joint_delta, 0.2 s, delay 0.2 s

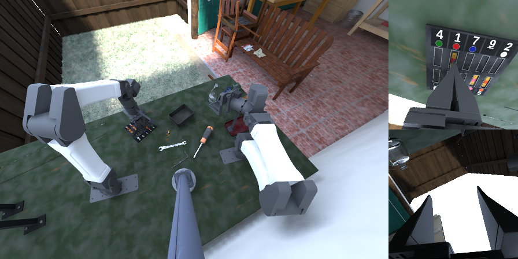R joints -13 -66 164 9 47 0, 288 -235 986, 84 50 -22, -47 86 20, 75. L joints 25 18 107 53 93 57, 341 142 868, 5 4 -100, -54 84 0, 0. Camera -96 -18 1478, 48 -13 -87, -27 -96 0

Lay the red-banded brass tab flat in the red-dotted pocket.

L511494509497508522500
